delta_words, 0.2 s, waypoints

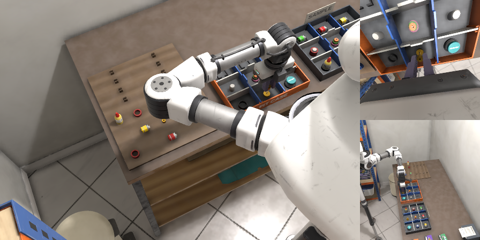R 230 1028 706, 0 100 0, 90 0 44, 16. Base. Camera 1085, -5 87 50, 100 5 0

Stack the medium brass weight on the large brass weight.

R down 1 near 1 tipaway 0 close 16 B500500500
